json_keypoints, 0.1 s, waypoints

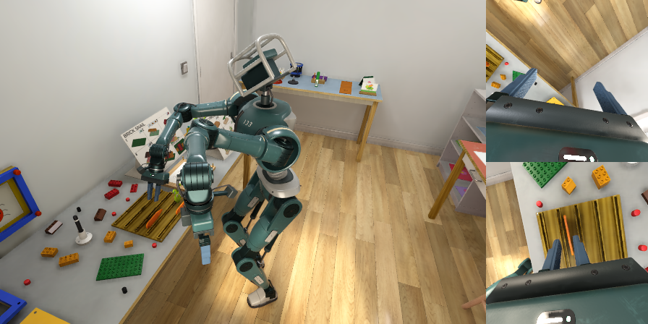R 541 42 123, 24 36 -90, 83 -56 0, 24. L 390 546 363, 0 0 -100, 0 100 0, 110. Base. Camera 439 1042 932, -25 -80 -55, -96 28 3
{"right": {"points": [511.6, -1.7, 230.8, 522.6, 53.8, 122.7, 558.7, 29.3, 122.6]}, "left": {"points": [390.0, 545.6, 483.4, 390.0, 610.6, 363.4, 390.0, 480.6, 363.4]}, "base": [0.0, 0.0, 0.000]}

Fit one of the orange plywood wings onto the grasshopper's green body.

{"right": {"points": [510.8, -1.4, 218.5, 521.8, 54.0, 110.4, 557.8, 29.5, 110.3]}, "left": {"points": [389.9, 545.6, 483.5, 390.0, 610.6, 363.5, 389.9, 480.6, 363.5]}, "base": [-0.2, -0.2, 0.000]}
